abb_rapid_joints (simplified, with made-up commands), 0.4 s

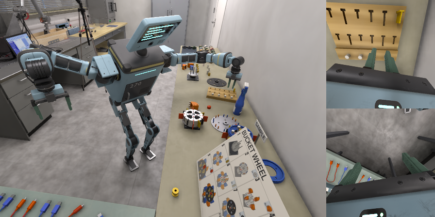R joints 75 125 -37 110 117 -93 -3, 274 -577 240, 0 0 -100, 0 100 0, 110. L joints 115 75 -76 72 86 -97 -73, 488 617 103, 0 -1 -100, 93 37 0, 24. Torso joints 356. Base. Camera 1066 -607 708, -62 54 -57, 64 77 3
T_ROB_R: MoveAbsJ [74.9,124.6,-37.1,109.7,116.8,-92.8,-2.6], v10, fine, tool0;
T_ROB_R: g_MoveTo 110.0;
T_ROB_L: MoveAbsJ [114.6,75.3,-75.7,71.6,86.3,-97.4,-72.7], v10, fine, tool0;
T_ROB_L: g_MoveTo 23.9;
Set_torso [356.2];
Set_base [0.0,0.0,0.0];

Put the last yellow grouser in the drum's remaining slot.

T_ROB_L: MoveAbsJ [113.5,69.3,-74.2,47.0,82.2,-94.6,-81.3], v300, fine, tool0;
